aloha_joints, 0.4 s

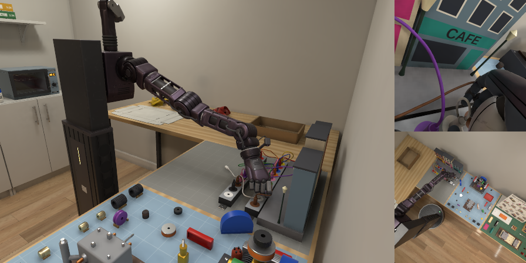R joints 11 64 108 25 -44 -53 41, 30 -809 46, 10 -7 -99, -63 -78 -1, 17, tips 14 19 91, 14 61 91, 5 37 61, -8 34 53, -18 33 49. Torso joints 663. Base. Camera -612 -1045 490, 74 58 -35, 63 -78 3
[0.189, 1.122, 1.878, 0.431, -0.764, -0.921, 0.714, 0.22, 0.014, 0.019, 0.091, 0.014, 0.061, 0.091, 0.005, 0.037, 0.061, -0.008, 0.034, 0.053, -0.018, 0.033, 0.049, 0.663, 0.000, 0.000, 0.000]

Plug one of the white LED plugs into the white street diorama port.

[0.198, 1.143, 1.873, 0.452, -0.756, -0.954, 0.688, 0.23, 0.014, 0.019, 0.090, 0.013, 0.064, 0.091, 0.005, 0.037, 0.062, -0.008, 0.034, 0.055, -0.018, 0.033, 0.049, 0.663, 0.000, 0.000, 0.000]
